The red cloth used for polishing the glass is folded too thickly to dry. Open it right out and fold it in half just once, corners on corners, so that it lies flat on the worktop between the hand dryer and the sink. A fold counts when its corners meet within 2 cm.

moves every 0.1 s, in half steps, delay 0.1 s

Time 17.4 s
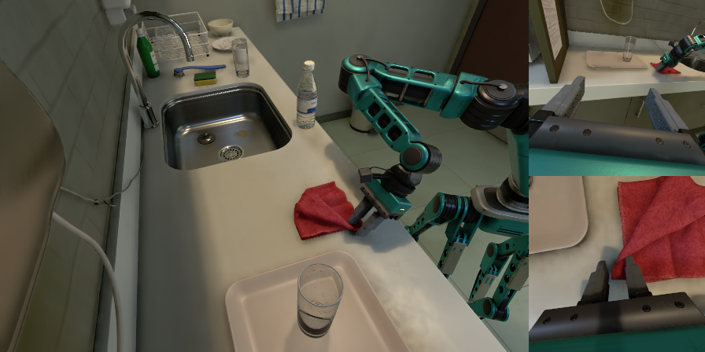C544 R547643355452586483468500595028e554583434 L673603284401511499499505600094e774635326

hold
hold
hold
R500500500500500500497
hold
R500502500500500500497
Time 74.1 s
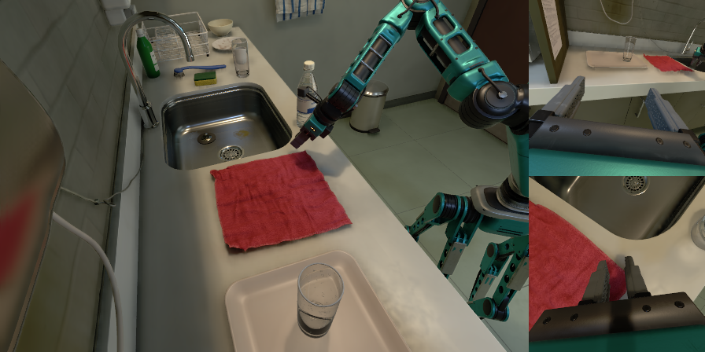C544 R516634431450583526546500589026e591552459 L673603283401511499499505600094e774635326

R512502504500506497500e515656553
R513504498499506498500e508634529
Re501572509
hold
hold
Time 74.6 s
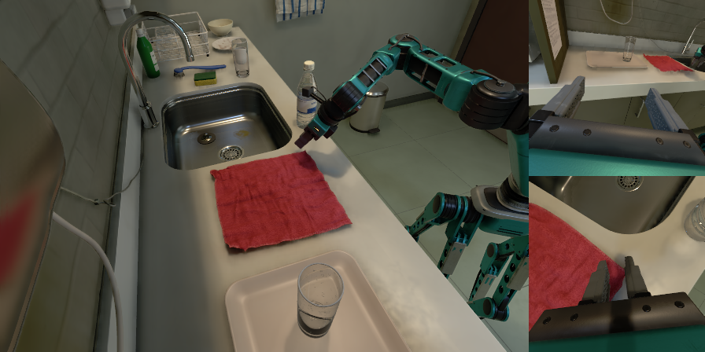C544 R519634431452583527549500587026e595584471 L673603284401511499499505600094e774635326

hold
hold
R498506501e499426491
R501516502e492358471
R507520503499500498500e488376462
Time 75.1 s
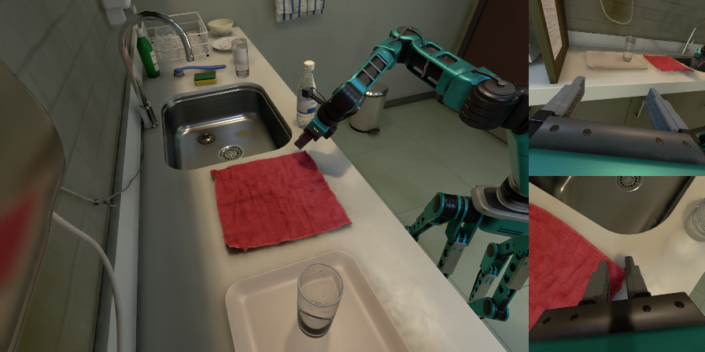C544 R519636432452583528549500587026e595578470 L673603284401511499499505600094e774635326

R507520503e492444479
R502520503
R501522502
R503524500
R502524499
